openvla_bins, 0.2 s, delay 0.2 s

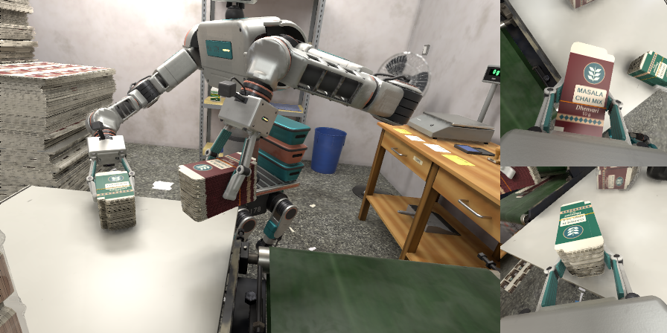R -367 68 762, 37 78 -50, -88 11 -47, 75. L -64 32 568, -40 92 6, -66 -33 67, 75. Camera 413, 9 -92 -38

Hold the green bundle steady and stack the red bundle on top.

128 128 128 128 128 128 116 93 118 140 128 121 124 117
